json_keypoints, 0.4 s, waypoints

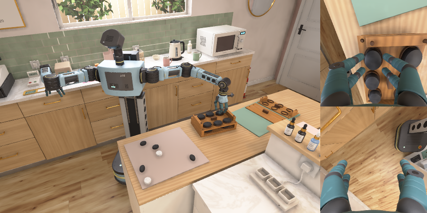R 78 -591 182, 0 0 -100, 0 100 0, 112, tips 19 -66 131, 19 66 131, -19 66 131, -19 -66 131. L 56 738 102, 0 0 -100, 92 39 0, 39, tips 19 27 131, 19 -28 131, -19 -28 131, -19 28 131. Base. Camera 1302 514 916, -83 -16 -54, -16 99 -4
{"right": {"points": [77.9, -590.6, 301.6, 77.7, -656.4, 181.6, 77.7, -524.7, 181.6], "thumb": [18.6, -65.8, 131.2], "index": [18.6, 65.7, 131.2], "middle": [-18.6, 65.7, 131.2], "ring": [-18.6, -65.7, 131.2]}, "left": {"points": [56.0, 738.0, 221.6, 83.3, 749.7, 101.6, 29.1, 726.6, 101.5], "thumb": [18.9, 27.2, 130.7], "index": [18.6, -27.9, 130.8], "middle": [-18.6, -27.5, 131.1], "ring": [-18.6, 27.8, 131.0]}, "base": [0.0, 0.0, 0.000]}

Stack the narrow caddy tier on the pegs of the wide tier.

{"right": {"points": [78.0, -591.0, 301.7, 77.7, -656.6, 181.6, 77.7, -524.9, 181.9]}, "left": {"points": [71.9, 740.5, 258.2, 95.2, 742.9, 138.3, 49.1, 738.5, 138.2], "thumb": [18.8, 22.2, 130.2], "index": [18.6, -21.2, 129.8], "middle": [-18.6, -19.9, 130.1], "ring": [-18.6, 20.8, 130.0]}, "base": [-0.1, 0.1, 0.000]}
